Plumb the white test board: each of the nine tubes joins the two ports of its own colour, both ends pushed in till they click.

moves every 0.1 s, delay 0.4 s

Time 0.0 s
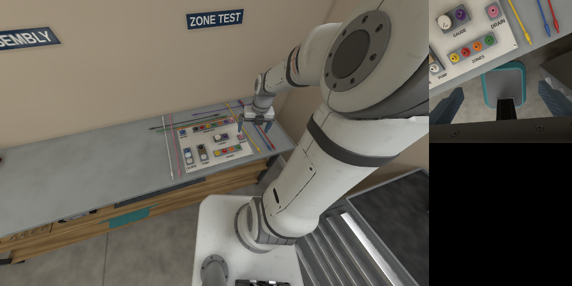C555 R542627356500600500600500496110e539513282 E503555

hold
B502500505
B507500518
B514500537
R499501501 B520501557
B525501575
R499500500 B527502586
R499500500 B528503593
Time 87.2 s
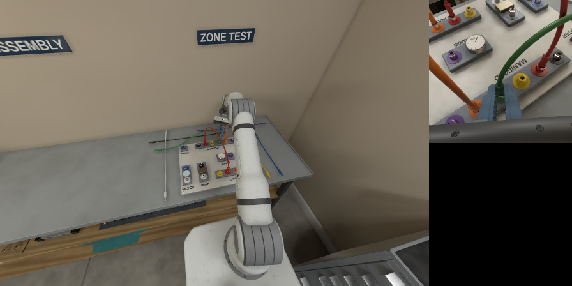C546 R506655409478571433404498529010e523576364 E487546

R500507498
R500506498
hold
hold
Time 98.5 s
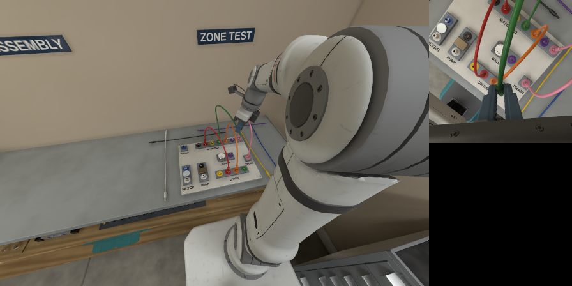C546 R527604367480597511551501586010e528514274 E487546

R507550493506494517500
R503547494504496515500
R501543496503498512500
R500535498503499507500
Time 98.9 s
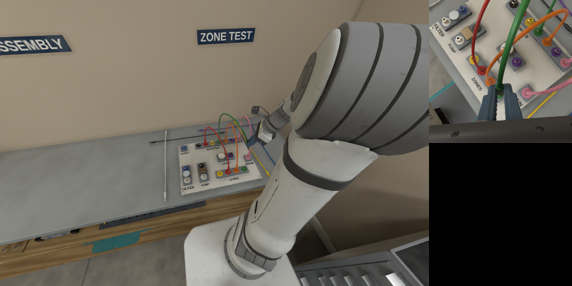C546 R538621362453587516532500595010e534515284 E487546

R500526499502500503500
R500514499
hold
hold
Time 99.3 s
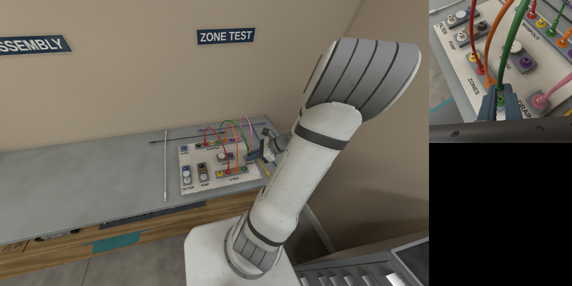C546 R539641359434573518526500596010e549522304 E487546

hold
hold
hold
hold
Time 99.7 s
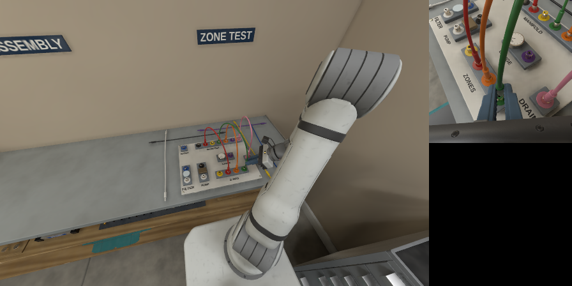C546 R539648359432570519526499596010e554526310 E487546

R500499501
hold
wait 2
R498503498
R497506497
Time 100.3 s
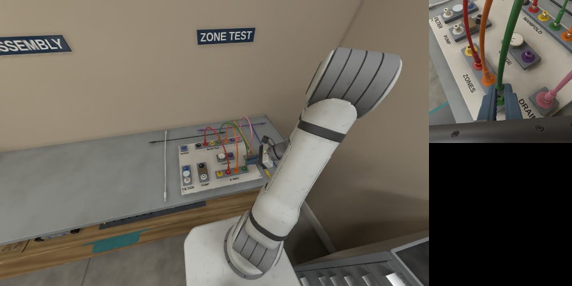C546 R539648359432571519526499596010e554526310 E487546

R497508498
R499508499
R500508500
R500508500
R500509500
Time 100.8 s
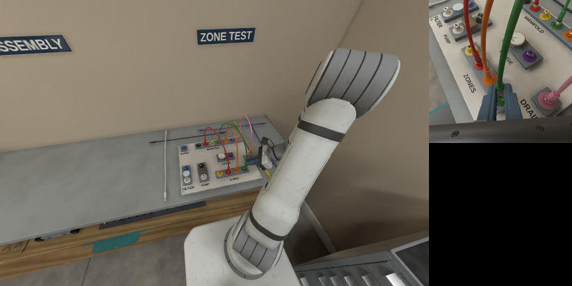C546 R539650358432571519526499596010e554526311 E487546

R500512500
R499515500
R499516501499500498500
R498516501
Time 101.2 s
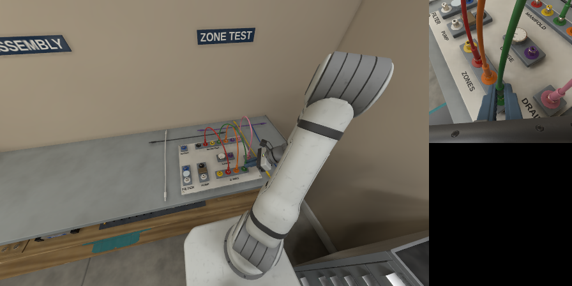C546 R538653358431570519526499596010e556528313 E487546

R498514501
hold
R498513501
R499507501498500497500
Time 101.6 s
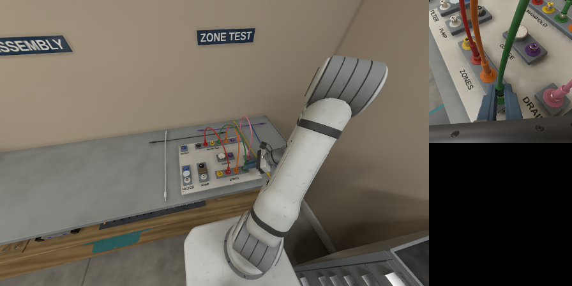C546 R538656359431569520526499596010e558530317 E487546

R500501500499500498500
R500499500499500498500
hold
hold
R500499500500500500514
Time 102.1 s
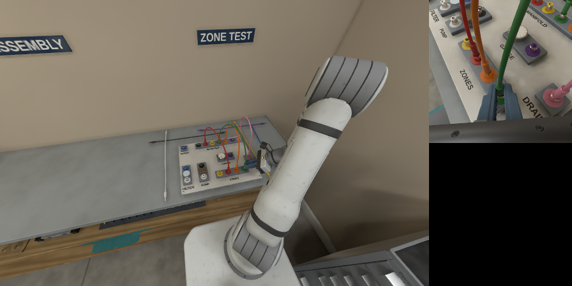C546 R538656359430569520526499596010e558530317 E487546

hold
R501500500
hold
hold
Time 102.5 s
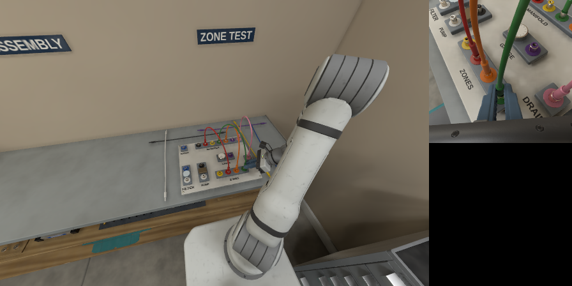C546 R538656358432570519526500596010e557529315 E487546

hold
hold
hold
R510491497500500500504
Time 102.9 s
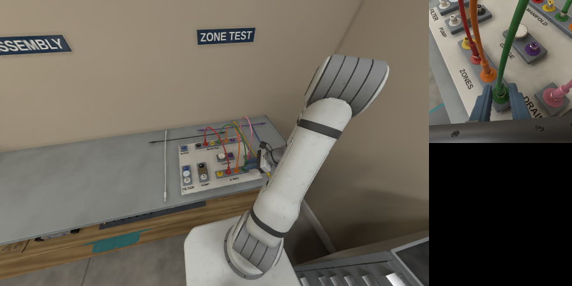C546 R538656358432570519526500596024e557529315 E487546

R521481494499501499500
R531477492495504496500
R533480494489508493500
R529490498483513488500
R524500501478516485500
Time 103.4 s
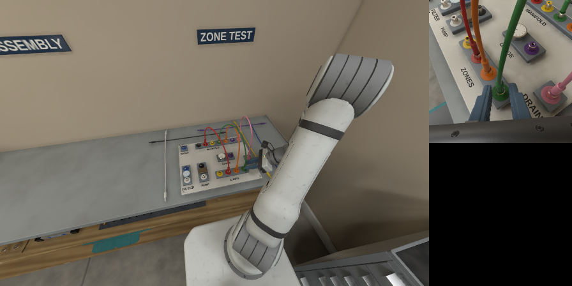C546 R541653357432570519526500596028e557529314 E487546

R522506503476518483500
R524510504476518483500
R532514504476519483500
R538517503476519483500
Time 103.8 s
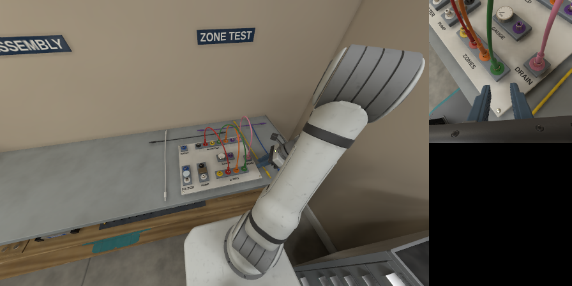C546 R554647356444582514541513590028e554524305 E487546

R534513503476519483500
R524507502476519483500
R512501502476519482500
R503497503476518482500
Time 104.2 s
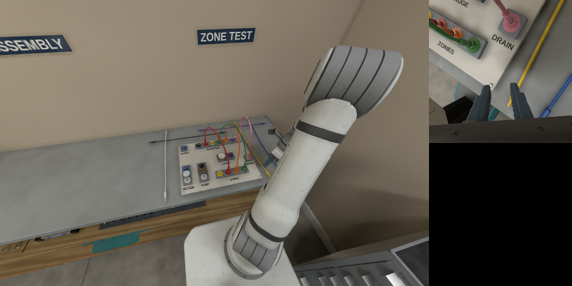C546 R566652357468594494568527568028e552525309 E487546

R497496503476518483500
R495497502476519483500
R494499501477518484500
R493502500479516485500
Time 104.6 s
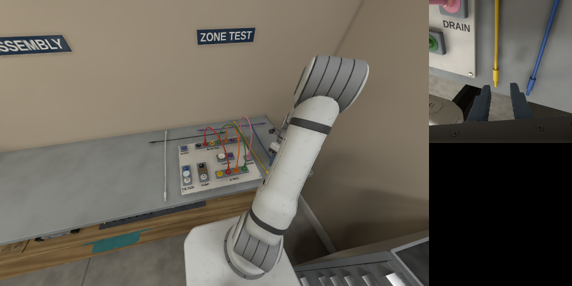C546 R575654358487593467589526537028e554531320 E487546

R494508498484512489500
R496512497490508493500
R498509497495504497500
hold
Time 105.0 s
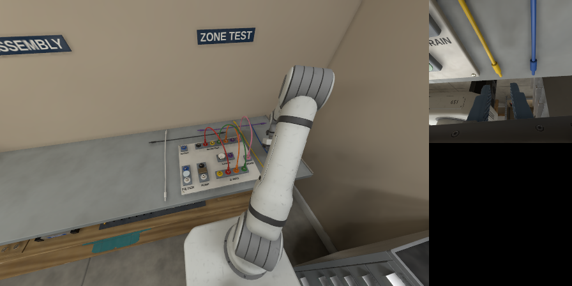C546 R573653359495581442599512509028e552539333 E487546

hold
hold
R499508495500501500500
R497515490
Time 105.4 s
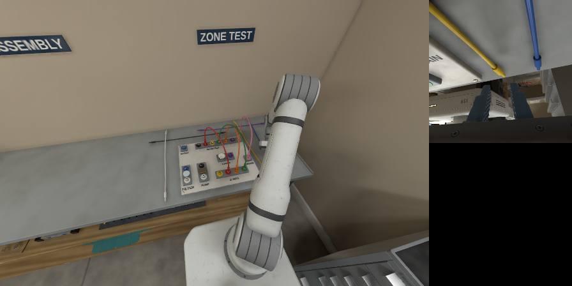C546 R571657358496570429600500495028e552546341 E487546

R497519489
R498519490
R500517493
R500512496
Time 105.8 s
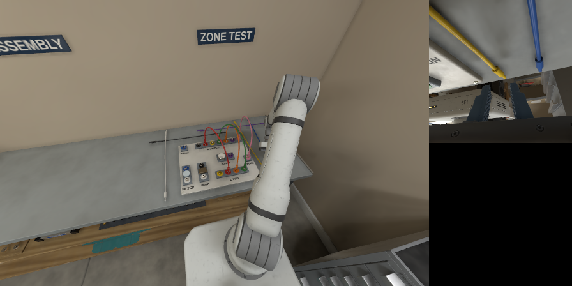C546 R571659357496570429600500494028e553547341 E487546

R500506498
hold
hold
R500502500501500500472
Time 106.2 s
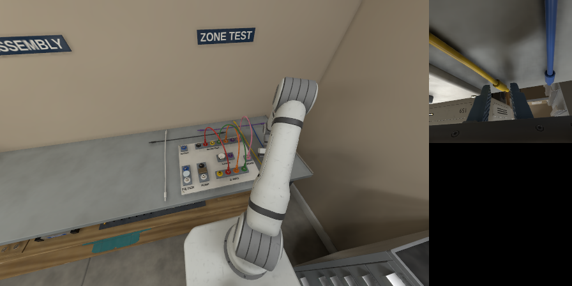C546 R570666353495570429600500494028e554549343 E487546

hold
hold
hold
hold
hold
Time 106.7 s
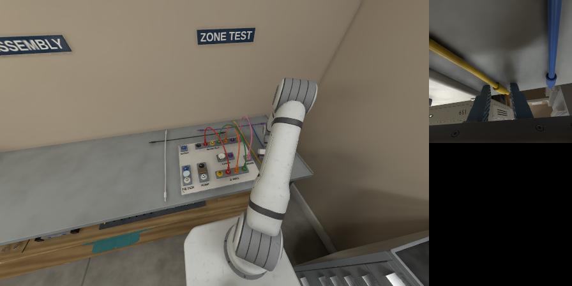C546 R570667353495571429600500494026e554550344 E487546

hold
hold
R500487498501502500500
R500472497502503500500
R501457495505507499500
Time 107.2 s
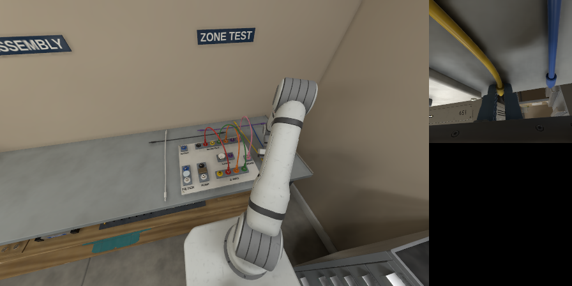C546 R570667353495571430600500494010e554550344 E487546

R500451493508511498500
R499448490512514497500
R496448487514517497500
R491449485515519495500
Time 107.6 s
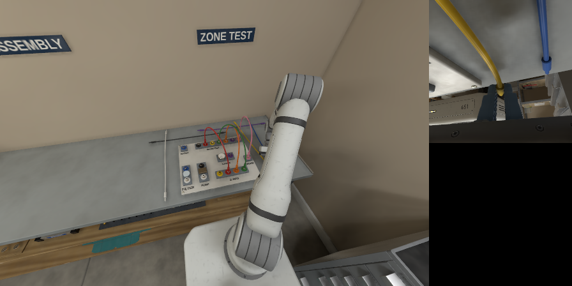C546 R570659353493573431600500490010e553546340 E487546

R487451484515520493500
R480454482516520492500
R475457481516520491500
R469462481514519490500
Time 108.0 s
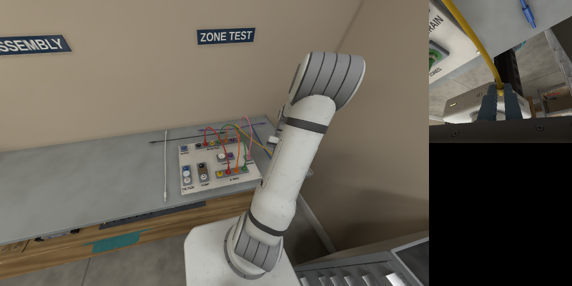C546 R569637348483584449595499468010e550529318 E487546

R464467481513518489500
R459473482513517488500
R456477483512517488500
R456483486511516488500
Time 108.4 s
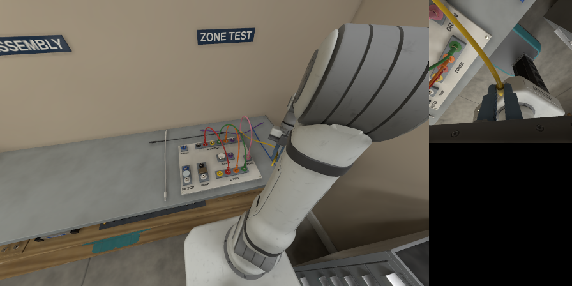C546 R561618341484596476581498441010e536516287 E487546

R457489490510514487500
R459497495509513486500
R461504500508512486500
R463509504507511486500
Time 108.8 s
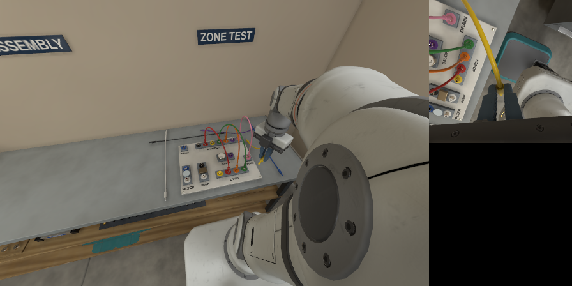C546 R543607333499600496563498422010e523516254 E487546

R464519511508511483500
R465529518508511480500
R469537524508510481500
R475541526507508482500
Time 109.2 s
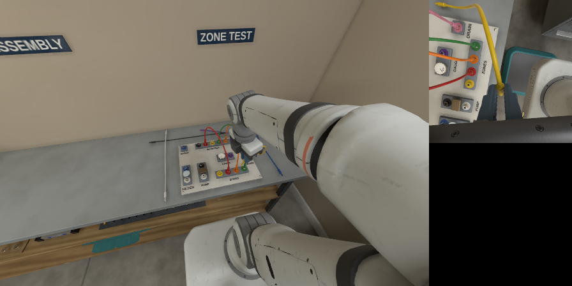C546 R526606331521598508547498412010e535520240 E487546

R482544525506507484500
R486546525504506485500
R490545523503505488500
R493542518503503491500
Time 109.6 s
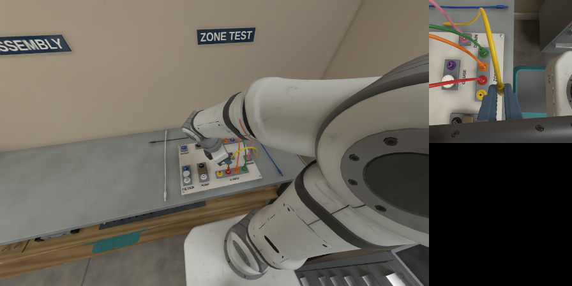C546 R512619338548587514532497405010e533515265 E487546

R496535511502502495500
R498527506501501497500
R500515502
hold
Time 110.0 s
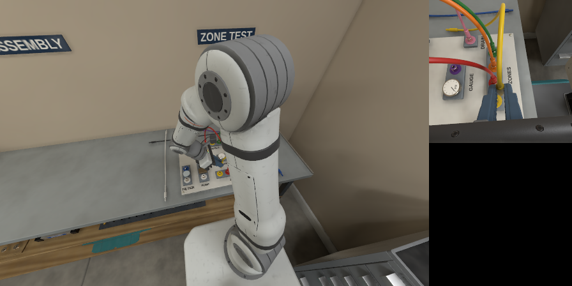C546 R507638348566574513523497403010e508519295 E487546

hold
R500499500
hold
hold
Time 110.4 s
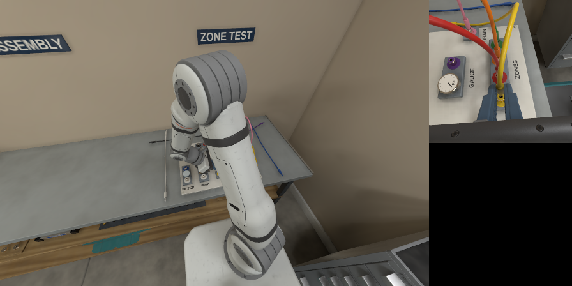C546 R506648350569571514522497402010e497526306 E487546

hold
hold
hold
hold
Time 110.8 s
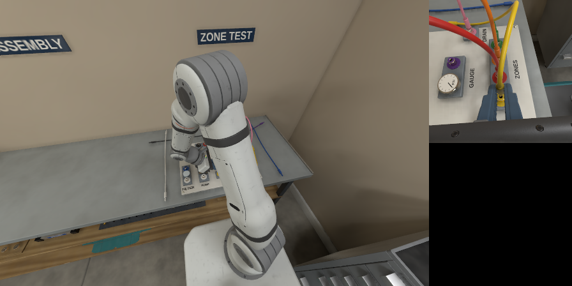C546 R506648350569571514522497402010e497526306 E487546

hold
hold
hold
hold
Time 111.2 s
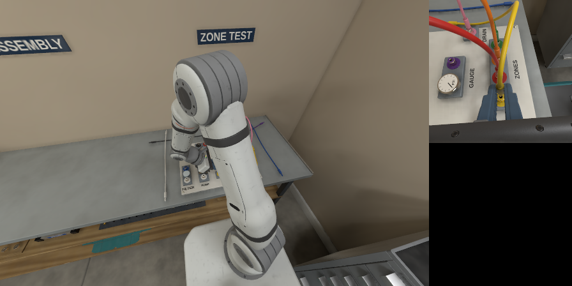C546 R506648350569571514522497402010e497526306 E487546

hold
hold
hold
hold
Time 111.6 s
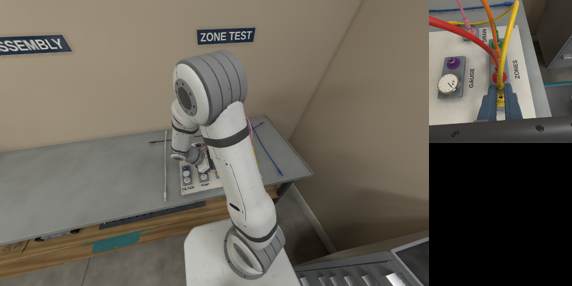C546 R506648350569571514522497402010e497526306 E487546

hold
R500504501
R501507501
R500508501
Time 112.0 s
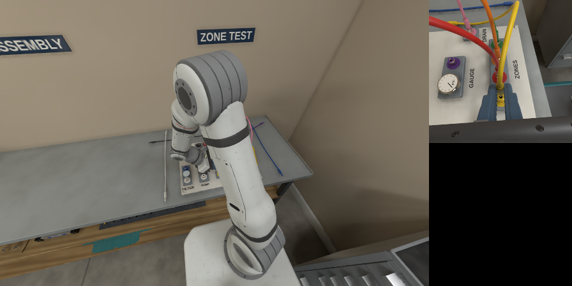C546 R506648350569571514522497402010e497526306 E487546

R500507500
R500506500
R500506500
R500506500
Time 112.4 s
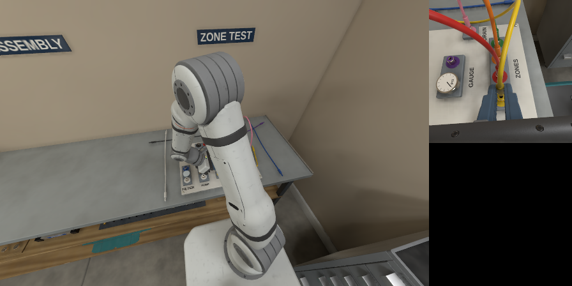C546 R506650351569571514522497402010e496527307 E487546

R501506500
hold
hold
R501503500
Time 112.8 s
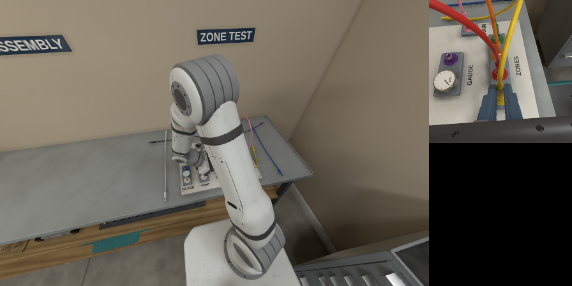C546 R506652351569571514522497402010e494528309 E487546

hold
R501503500
R501506500
R501509501
R502513501500500501500
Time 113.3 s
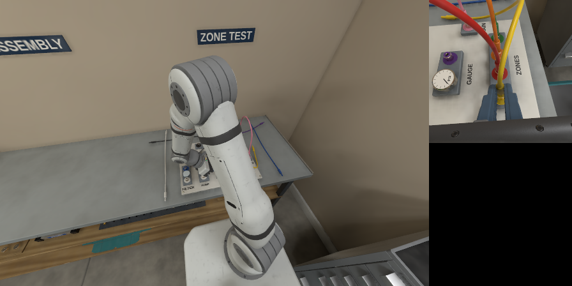C546 R506653351569571514522498402010e494529310 E487546

R502516501
R502517501499499503500
R503515502
hold
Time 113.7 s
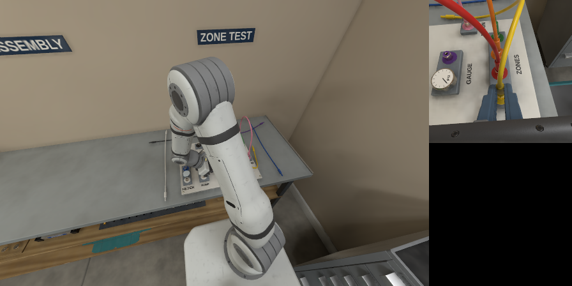C546 R506654351570570514522498402010e493530311 E487546

R503513501499500503500
R502507501
R501501501499500502500
R501499501
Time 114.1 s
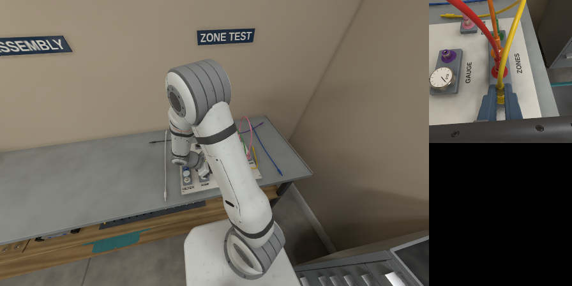C546 R506655351570570515522498403010e491531313 E487546

hold
hold
R500499500501500500514
hold
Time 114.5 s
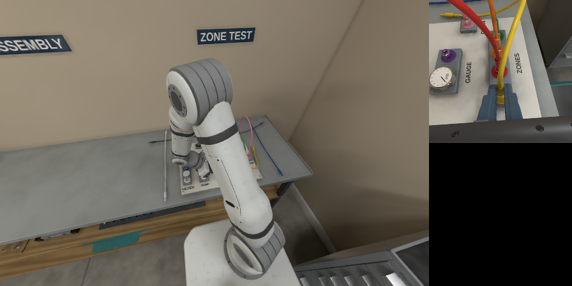C546 R506655351570570514522497403010e492530311 E487546

R501500501
hold
R500500500
hold
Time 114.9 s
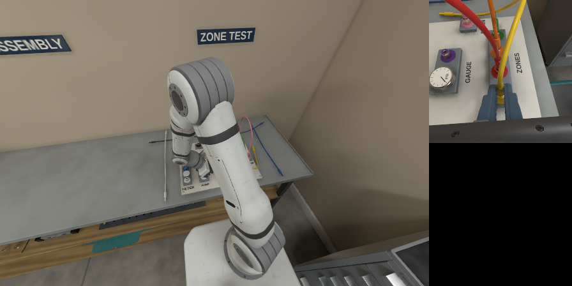C546 R506655350569571514522497403010e493530311 E487546

hold
hold
R490492498500500500504
R480482495
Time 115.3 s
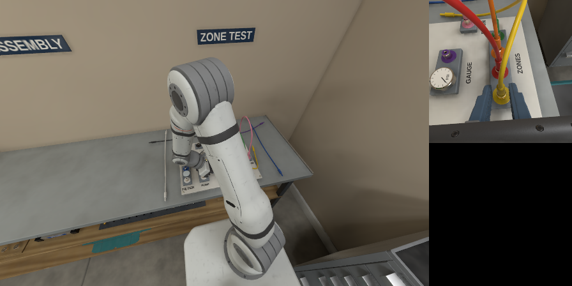C546 R506655351569571514522498403024e493530311 E487546

R477471490501502503500
R483465487502504506500
R501462484505508512500
R520463483508511516500
R534466487510514519500
